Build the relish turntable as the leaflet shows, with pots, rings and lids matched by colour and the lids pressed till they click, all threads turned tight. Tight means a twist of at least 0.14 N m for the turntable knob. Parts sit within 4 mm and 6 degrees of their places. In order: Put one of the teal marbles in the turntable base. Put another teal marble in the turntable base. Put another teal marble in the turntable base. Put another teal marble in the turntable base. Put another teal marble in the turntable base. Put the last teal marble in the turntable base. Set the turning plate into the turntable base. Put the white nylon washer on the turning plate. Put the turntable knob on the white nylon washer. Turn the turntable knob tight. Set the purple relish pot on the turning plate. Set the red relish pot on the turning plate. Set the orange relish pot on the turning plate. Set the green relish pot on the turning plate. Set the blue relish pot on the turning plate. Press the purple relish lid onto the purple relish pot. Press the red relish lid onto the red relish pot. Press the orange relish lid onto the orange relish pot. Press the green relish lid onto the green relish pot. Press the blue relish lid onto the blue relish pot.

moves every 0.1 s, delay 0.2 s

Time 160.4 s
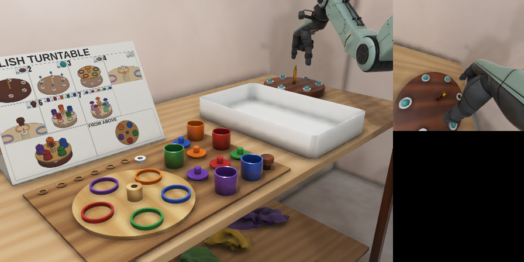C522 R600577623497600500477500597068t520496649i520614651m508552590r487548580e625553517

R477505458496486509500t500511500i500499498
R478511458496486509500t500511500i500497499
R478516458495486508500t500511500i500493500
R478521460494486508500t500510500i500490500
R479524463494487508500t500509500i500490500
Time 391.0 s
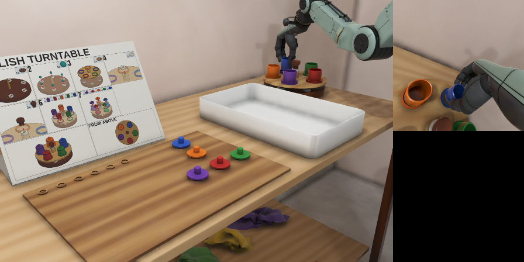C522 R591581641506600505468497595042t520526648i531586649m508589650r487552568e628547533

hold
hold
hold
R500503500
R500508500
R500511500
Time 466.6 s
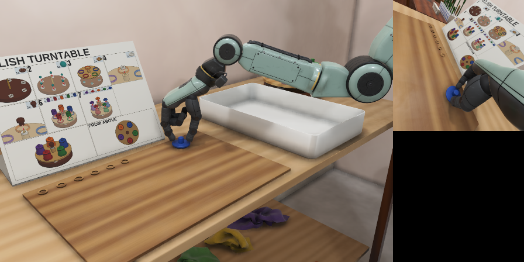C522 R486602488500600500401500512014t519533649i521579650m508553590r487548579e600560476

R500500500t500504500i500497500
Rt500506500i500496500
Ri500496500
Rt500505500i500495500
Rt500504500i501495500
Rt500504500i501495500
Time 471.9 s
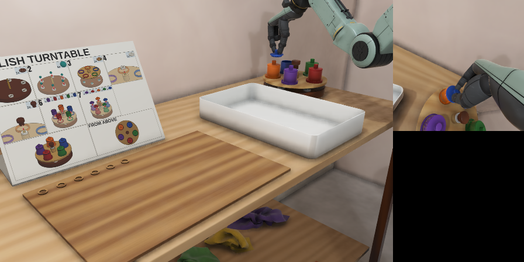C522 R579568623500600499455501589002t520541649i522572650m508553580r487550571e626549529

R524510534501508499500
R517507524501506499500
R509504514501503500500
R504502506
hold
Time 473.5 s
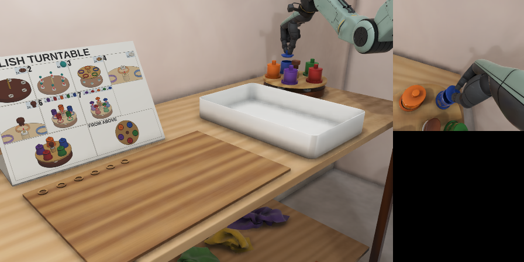C522 R592572642500600500468500595001t521542649i522571650m508554577r486552568e630544537

R501503499502500501500
R501507499503500501500
R501512498
R500513500501500500500
R500513500
R500511500
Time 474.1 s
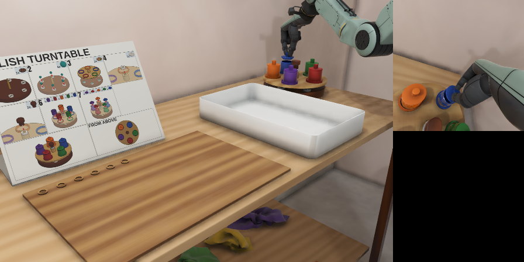C522 R592576642499600503468497595001t521542649i522571650m508554577r486552568e630546534

R500508499
R500510499
R500508500
R500505500
R500501500
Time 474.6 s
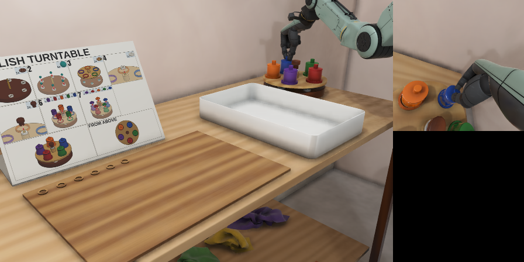C522 R592579642499600504468496595001t521542648i522571650m508554577r486552568e631547534

R500498500500500500500
R500496500
R500495500
hold
R500498499
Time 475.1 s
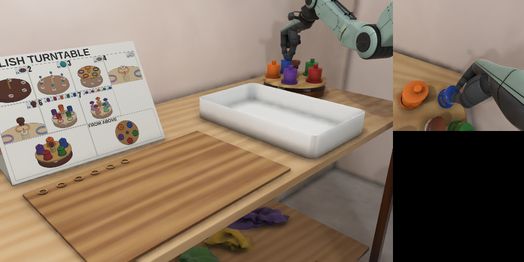C522 R592578642499600503468496595001t521542648i522571650m508554577r486552568e631547534

hold
R500499500
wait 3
R500502500t500512497i502487496m500501499
R500504500
hold
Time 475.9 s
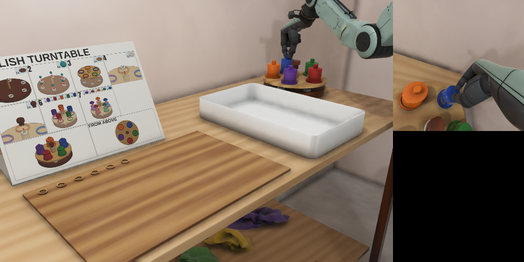C522 R592577642499600503468496595001t521542648i522571650m508554577r486552568e631547534

R500501500t500509497i501490497
Rt500503499i500497499
R500499500t500499500i500501500
R500497500
R500496500t500499500
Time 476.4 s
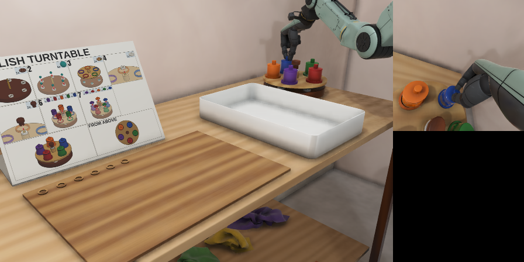C522 R592578642499600503468496595003t520541649i521572650m508555576r486552568e631547534

R500493500i500501500
R500488499t501497500i500503500
R500480499t500494500i499505500m500500502r500499503
R499472500t500499500i499500500m500496505r500499506
R500466500t499498500i499502500m500496507r500499506
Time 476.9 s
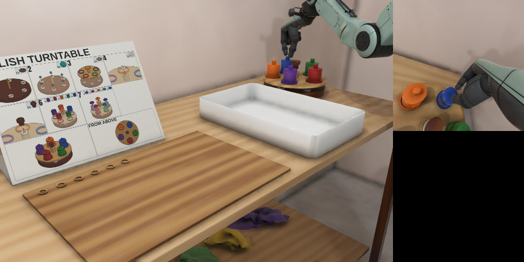C522 R593572642499600504469496595009t520537649i521575650m508554576r486552569e630546535

R500463500t499496500i499504500m500501506r501499506
R500465500t500491500i499508500m500501505r501498505
R500469500t500489500i499510500m500499504r500498505
R500478500t500489500i499511500m500499504r500499503
R500486500t500489500i500511500
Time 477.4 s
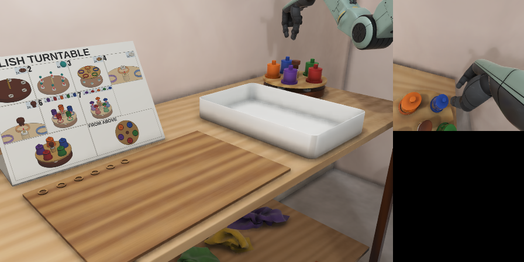C522 R592554642499600504469496595020t520528649i520584651m508552586r487549578e629540540

R500494500t500491499i500508499m499501502
Rm499501502
Rt500498500
hold
hold
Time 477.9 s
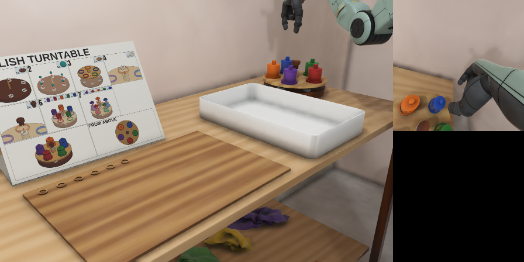C522 R592550642499600503469496595038t519517648i520595650m507552589r487548580e628538542

hold
hold
hold
hold
hold
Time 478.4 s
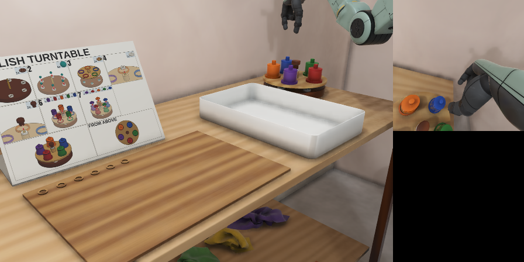C522 R592550642499600503468496595038t519517649i520595650m507552589r487548580e628538542

hold
hold
hold
hold
hold
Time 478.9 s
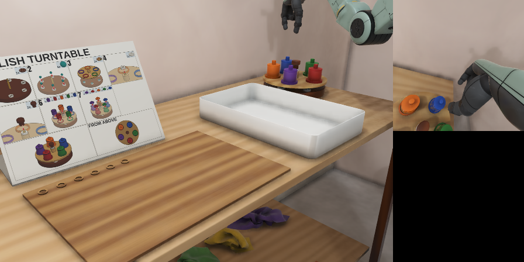C522 R592550642499600503468496595038t519517649i520595650m507552589r487548580e628538542

done
